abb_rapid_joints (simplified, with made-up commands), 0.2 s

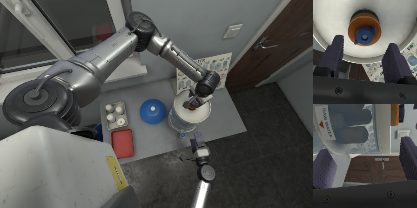R joints 4 14 -37 85 98 -33 0, 419 22 1069, 37 91 -20, 7 18 98, 94. L joints 73 38 -100 97 74 -72 63, 503 184 1174, 0 0 -100, 0 100 0, 58. Torso joints 696. Base. Head 60 69. Camera 188 48 1819, 18 31 -93, 87 -50 0
T_ROB_R: MoveAbsJ [3.9,14.0,-36.7,85.3,97.9,-32.7,-0.4], v10, fine, tool0;
T_ROB_R: g_MoveTo 94.0;
T_ROB_L: MoveAbsJ [73.1,38.4,-100.2,97.5,73.6,-71.7,62.9], v10, fine, tool0;
T_ROB_L: g_MoveTo 58.0;
Set_torso [696.0];
Set_base [0.0,0.0,0.0];
Set_head [60.2,68.8];

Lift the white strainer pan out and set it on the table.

T_ROB_L: MoveAbsJ [72.9,38.2,-100.8,97.2,73.4,-71.0,55.5], v20, fine, tool0;
Set_head [60.1,68.8];
